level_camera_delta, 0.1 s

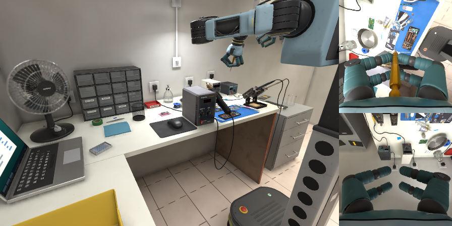R 594 45 1200, -26 82 51, -89 0 -45, 13, tips 19 -15 109, 19 15 109, -19 14 109, -19 -14 109. L 354 153 1041, -8 96 27, 71 25 -66, 4, tips 19 10 109, 19 -11 109, -19 -5 108, -19 6 107. Base. Camera 1214, -1 39 92, 100 2 0

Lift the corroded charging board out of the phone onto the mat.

R500500500500500500499i500500501m500500500r500501500 L461457488512562513496t500495496i500508494m500506496r500495496 B500500500
